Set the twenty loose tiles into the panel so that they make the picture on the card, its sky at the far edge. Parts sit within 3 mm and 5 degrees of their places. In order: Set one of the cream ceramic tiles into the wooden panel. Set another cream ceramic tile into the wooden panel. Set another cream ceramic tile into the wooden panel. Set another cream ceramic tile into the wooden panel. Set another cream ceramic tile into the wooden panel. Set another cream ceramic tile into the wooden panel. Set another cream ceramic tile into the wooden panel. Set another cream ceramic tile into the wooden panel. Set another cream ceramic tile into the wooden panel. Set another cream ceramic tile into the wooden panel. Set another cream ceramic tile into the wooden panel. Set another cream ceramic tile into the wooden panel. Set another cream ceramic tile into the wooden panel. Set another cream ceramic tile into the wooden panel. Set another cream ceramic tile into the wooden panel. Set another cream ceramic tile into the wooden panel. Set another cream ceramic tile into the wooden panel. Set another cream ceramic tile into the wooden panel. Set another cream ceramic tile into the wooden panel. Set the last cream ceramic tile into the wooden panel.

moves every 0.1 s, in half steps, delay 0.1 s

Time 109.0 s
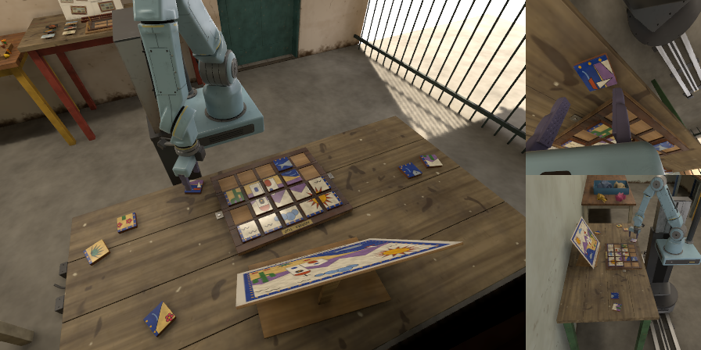C548 R440654389500600500508500600062e444527417

R492506503500490500500
R497504501500498500500
hold
R500500500500500500500
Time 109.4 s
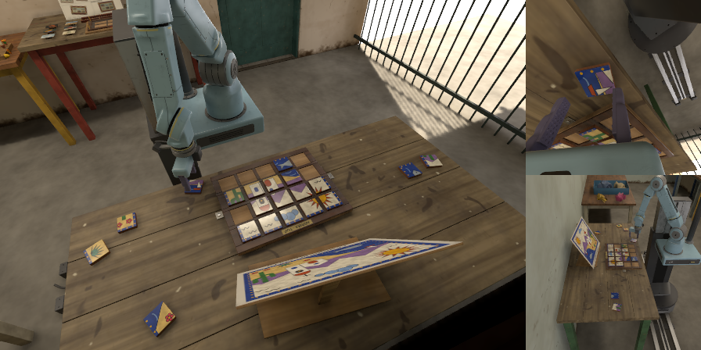C548 R439655390500600500503500600062e442528416

hold
R500502500
R501518503
R504536505
R504540505
R502532501
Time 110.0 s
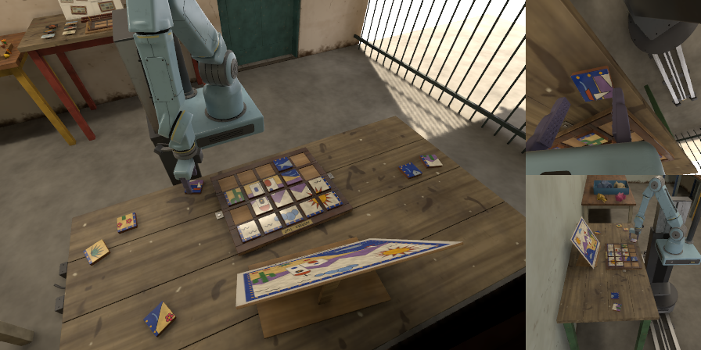C548 R440660390500600500503500600062e442532411

R500522500
R500514500500500500486
hold
hold
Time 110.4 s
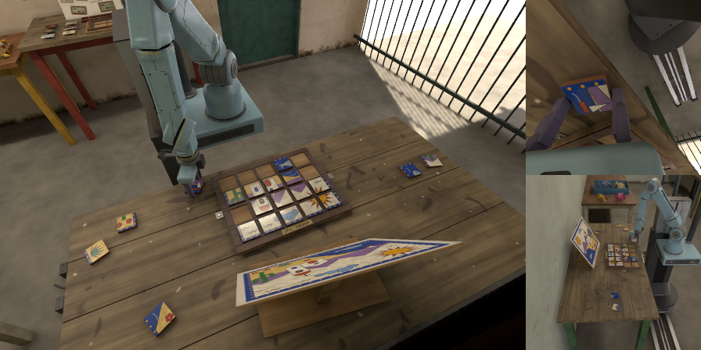C548 R440665391500600500503500600055e442534408

hold
hold
R500500500500500500495
hold
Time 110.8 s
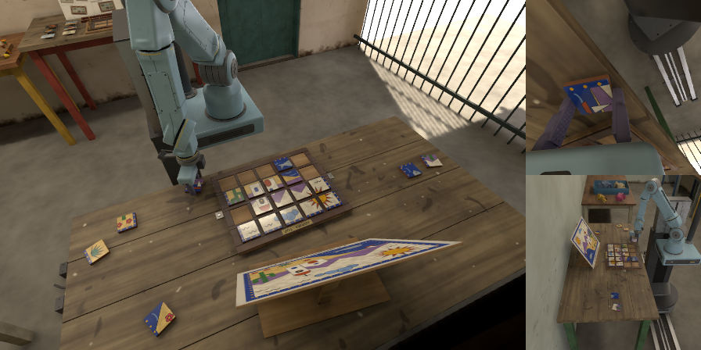C548 R440665391500600500503500600051e442534408

hold
R500482500
R503464499500502500500
R513454500499512502500
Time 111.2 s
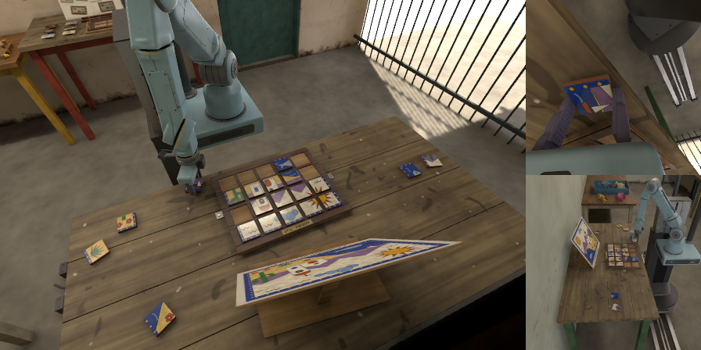C548 R440661391500600500503500600051e443531411

R530454498500526500500
R560460497500548500500
R583468495500568500500
R598480496500578500500
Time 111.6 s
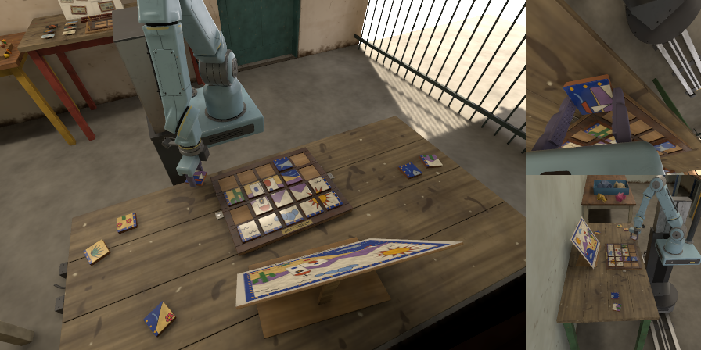C548 R449653390500600500531500595051e455525418

R598494498500580500500
R596500497500578500500
R598500496500578500500
R598500496499580502500
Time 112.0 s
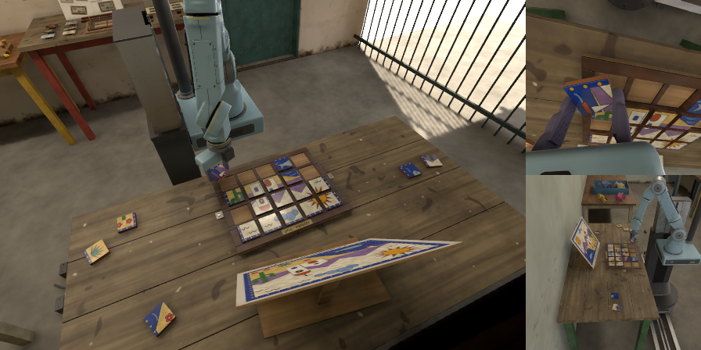C548 R470651389500600500580500560051e475525421

R596500497500580500500
R598500496500578500500
R596500497500578500500
R596500497500580500500
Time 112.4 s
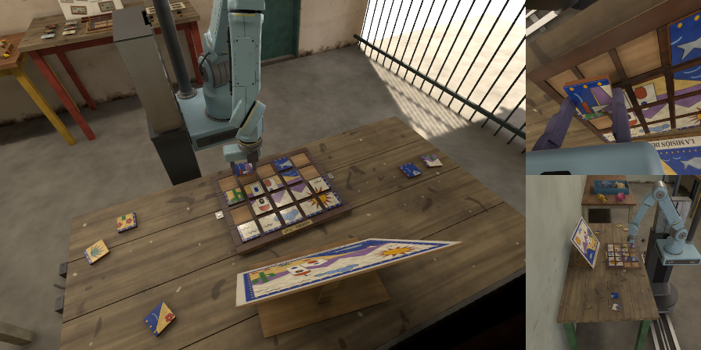C548 R492651389500600500600500504051e496529427

R596500497498578499500
R596500497498578499500
R598502498500580500500
R596506497500578500500
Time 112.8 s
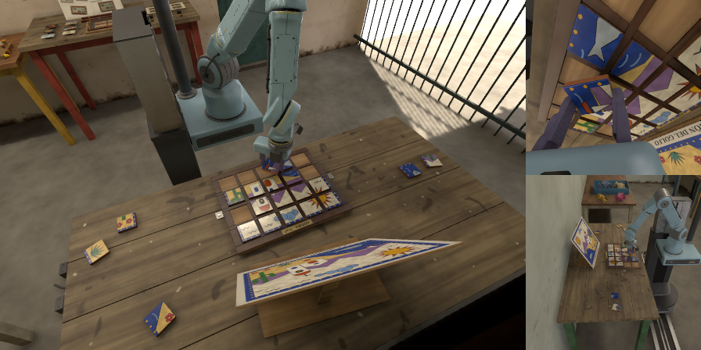C548 R513651388500600500584500445051e515536437

R589510496498572499500
R573514497498560499500
R555514499500546500500
R530512499500528500500
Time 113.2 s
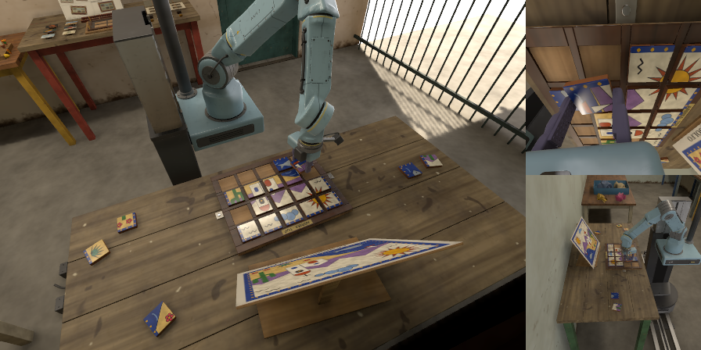C548 R531654387500600500547500412051e530545445

R512506499500512500500
hold
hold
R500500500500500500500
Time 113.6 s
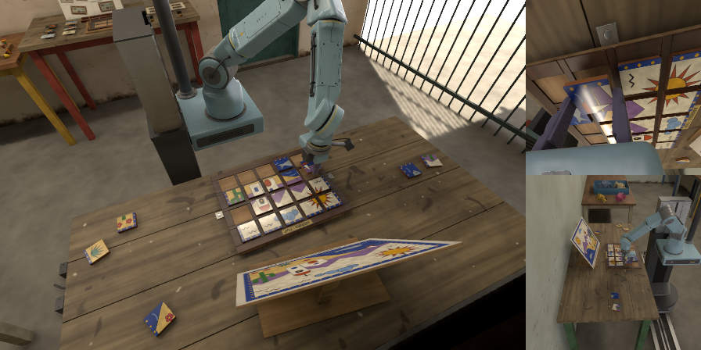C548 R534655387500600500538500408051e531547445

hold
R500502500498500499500
R498512499489502503500
R497520496481502506500
R499522497485500503500
R498516499
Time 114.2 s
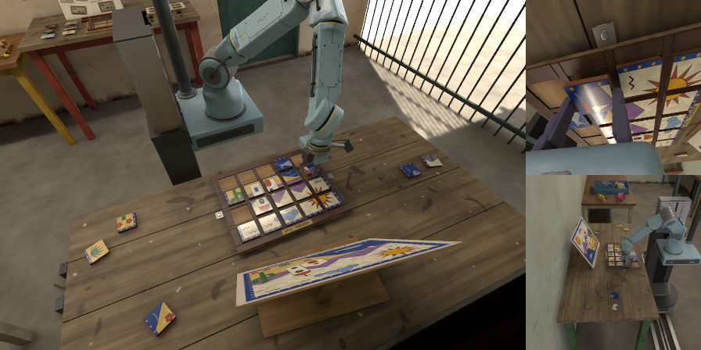C548 R534658387497600491538492408051e534549448

R500508504
R503504508502500501500
R502506505509500500500
R502508501515502497500
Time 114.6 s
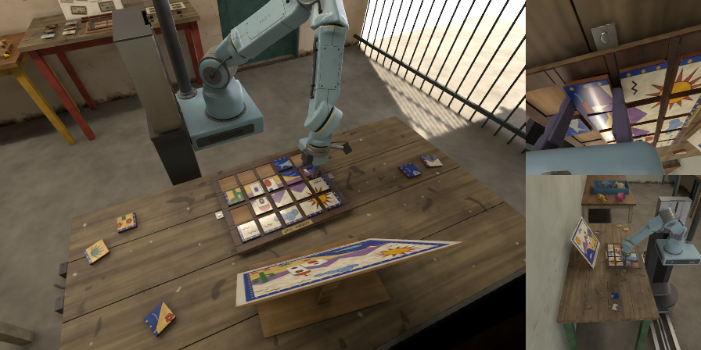C548 R534660387497600491538493408051e534550447

R503506499513500497500
R502502496504500500511
hold
hold
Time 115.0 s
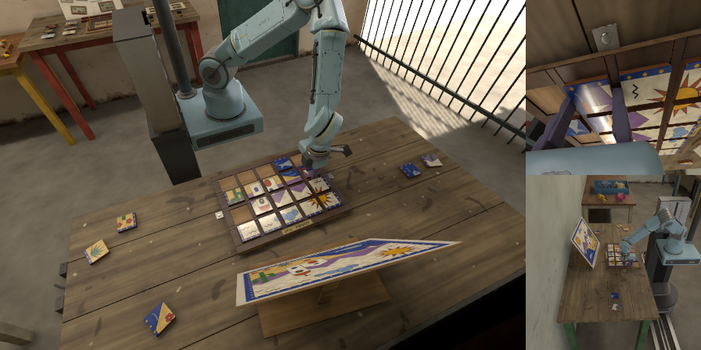C548 R534661387498600498537499407056e534551444

hold
hold
R500500500
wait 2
R500484500502500496500
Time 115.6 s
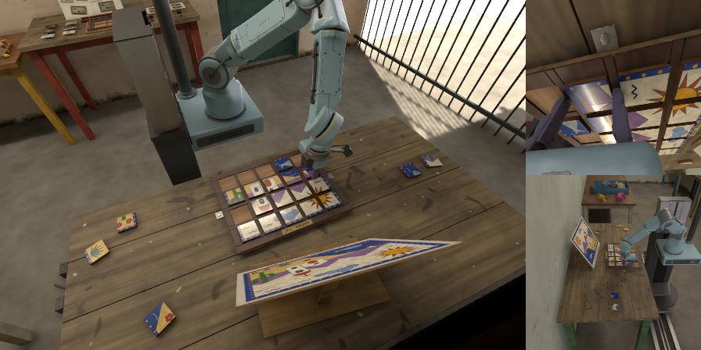C548 R534661387498600498537499407062e534551444

R504466500505500496500
R515456501504492497500
R536458505500482500500
R570476509500466500500
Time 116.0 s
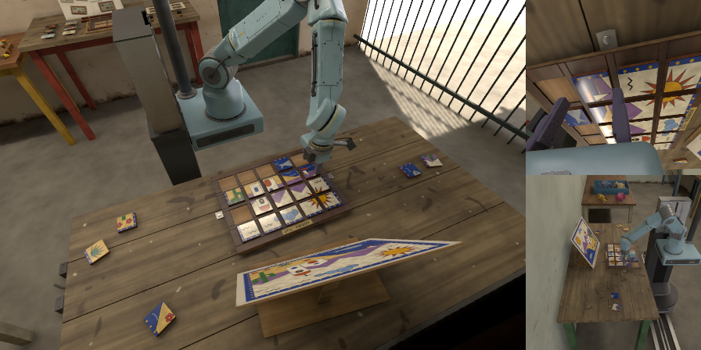C548 R538652387500600500543500410062e531546447

R601492513500450500500
R613502515500442500500
R613502515500440500500
R613502513500442500500
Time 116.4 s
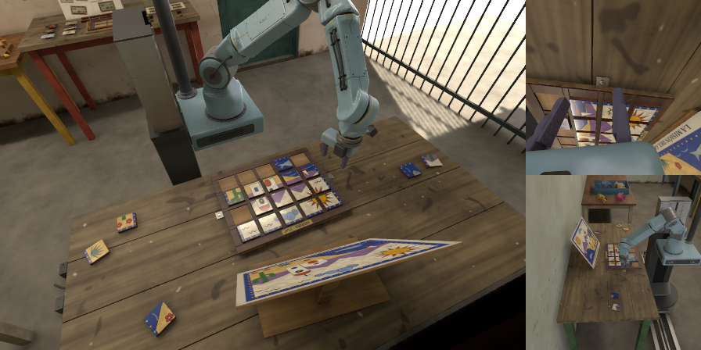C548 R561651390500600500576500435062e536551450

R612500514500444500500
R612500514500444500500
R610502513500444500500
R612502514500442500500
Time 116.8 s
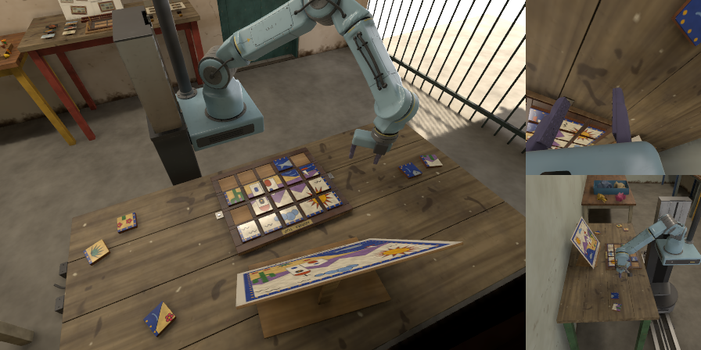C548 R586651393500600500596500474062e542560448

R610502513500442500500
R596506513501450498500
R588510512501456498500
R578512511500462500500
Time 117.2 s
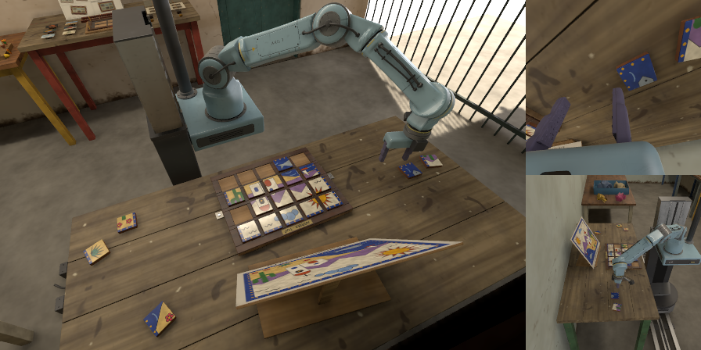C548 R608652396500600500599500514062e548575443

R568516508500466500500
R551514506501474498500
R528510503501486498500
R513506502
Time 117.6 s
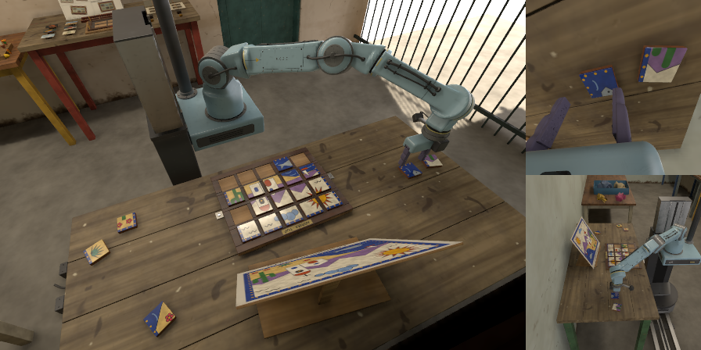C548 R619655397499600500594501533062e551591439

hold
hold
hold
hold
R501518494
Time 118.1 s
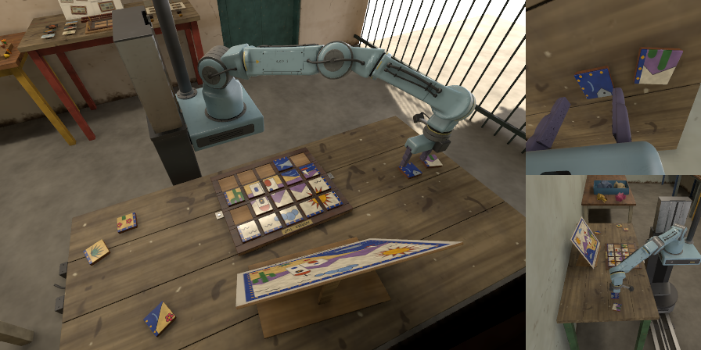C548 R620655397500600500594500533062e551592438

R503536490498498499500
R502542492
R501532498500500500500
R500522500
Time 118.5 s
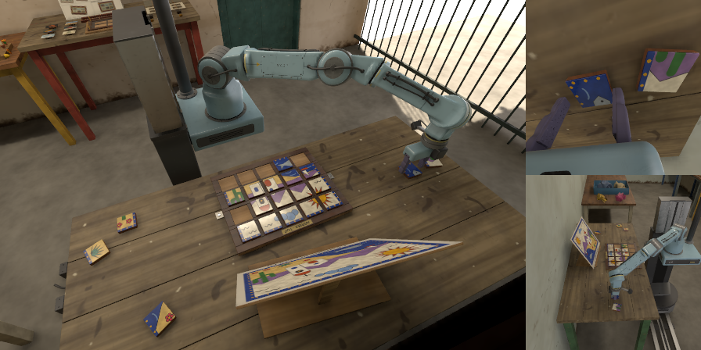C548 R620663396500600500594500533062e551598437

R500512500500500500486
R500506500
hold
hold
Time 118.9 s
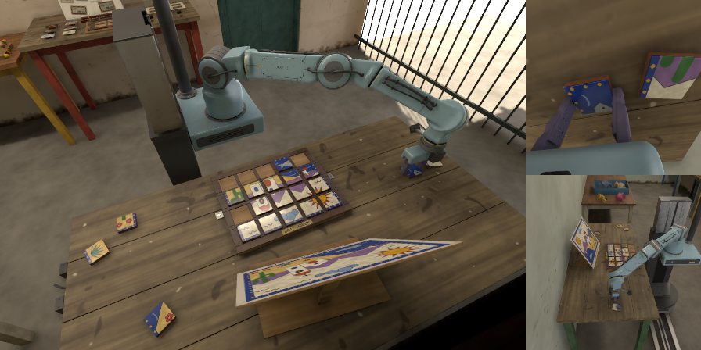C548 R620664396500600500594500533051e551599436

hold
R500500500500500500495
hold
hold
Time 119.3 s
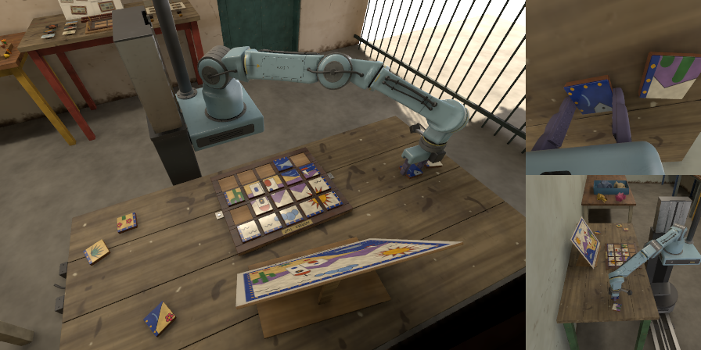C548 R620664396500600500594500533051e551599436

R500484500
R497466501
R484454501500508500500
R468452502500518500500
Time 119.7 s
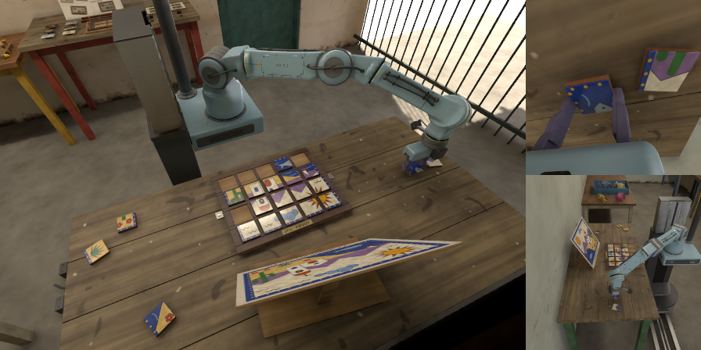C548 R619658396500600500595500531051e551592438

R447462502500524500500
R436474503500530500500
R431480503500532500500
R421484505500536500500e479426536
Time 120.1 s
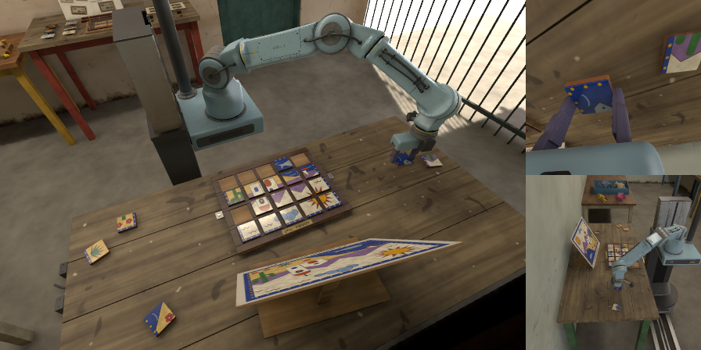C548 R606652396501600500600500510051e547572445

R407492506500544500500e478430538
R396498505499550502500e472432533
R387498505499552502500e468436527
R379500508502556501500e468440524
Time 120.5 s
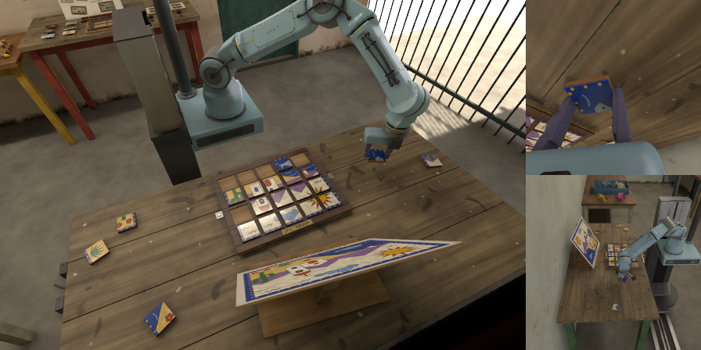C548 R583651398501600499596499473051e540556452

R379498508502558501500
R378500505500558500500
R380500506500556500500
R379500508502556501500
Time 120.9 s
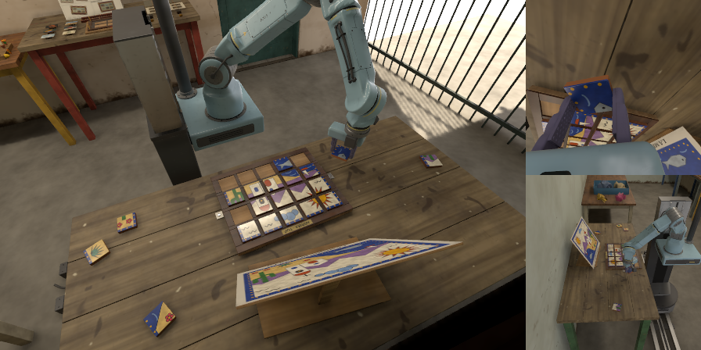C548 R556651400501600500576499435051e533545455

R380506506501556503500
R392510505499552502500
R412514505500542500500
R436514503500530500500
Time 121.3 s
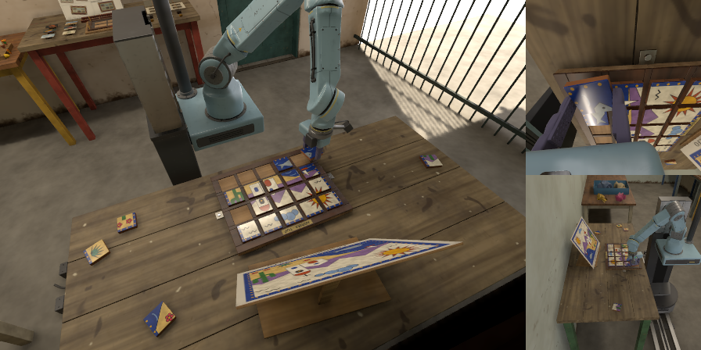C548 R531654402501600500543499410051e528540454

R465510502502516501500
R486506502
R496502500500502500500
hold
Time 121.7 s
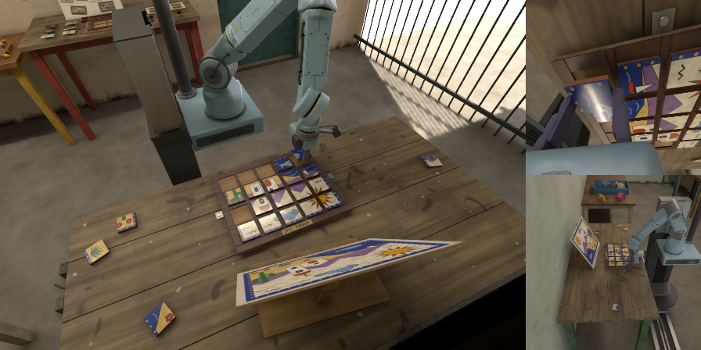C548 R528655402500600500538500408051e527540452

hold
R503510499490498506500
R501520498484500510500
R500522500487500507500
